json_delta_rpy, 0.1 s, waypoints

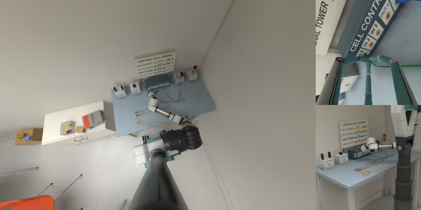R 657 -91 47, 77 -1 -64, -64 1 -77, 8, tips 0 -14 199, 8 4 198, -7 4 198. Base. Camera 28 -21 1179, 35 -9 -93, -27 -96 0

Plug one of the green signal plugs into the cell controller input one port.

{"arm": {"position": {"x": -3.4, "y": 0.4, "z": -3.3}, "rotation": {"roll": 0.0, "pitch": -0.3, "yaw": 0.0}, "grip": 0.03, "thumb": {"thumb_x": 0.0, "thumb_y": 0.2, "thumb_z": -0.1}, "index": {"index_x": -13.3, "index_y": -3.4, "index_z": -4.6}, "middle": {"middle_x": 13.9, "middle_y": -3.9, "middle_z": -4.7}}, "base": {"forward": 0.5, "left": -0.8, "turn_left": 0.0}}
